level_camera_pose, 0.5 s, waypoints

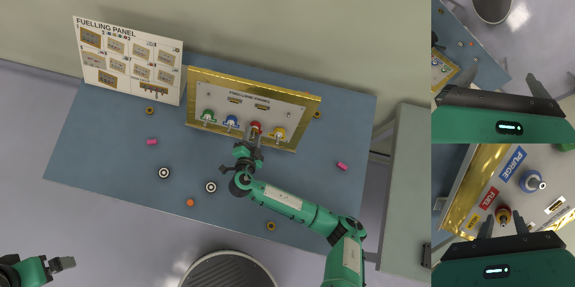R 134 1144 345, 25 31 92, -67 -63 39, 44. L -339 690 -80, 0 100 0, -91 0 -43, 110. Base. Camera 1324, 0 97 26, 100 0 0
R533786336525531592433437539044 L415673230500600500409500457110 B500500500

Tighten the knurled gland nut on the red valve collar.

R534786337525531592407533514044
